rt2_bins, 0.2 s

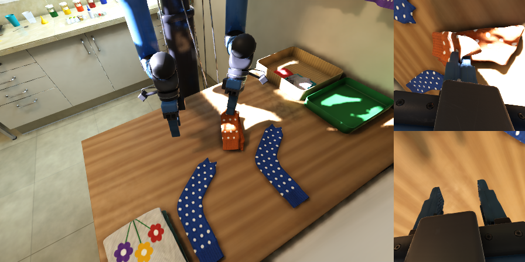R 438 -249 101, 22 -8 -97, 90 -35 24, 54. L 461 -35 100, 28 -32 -91, -59 68 -43, 5. Base. Camera 876 -327 601, -60 21 -77, 43 90 -8

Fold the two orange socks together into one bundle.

0 128 128 128 128 128 128 109 124 134 128 128 128 128 237 128 128 128
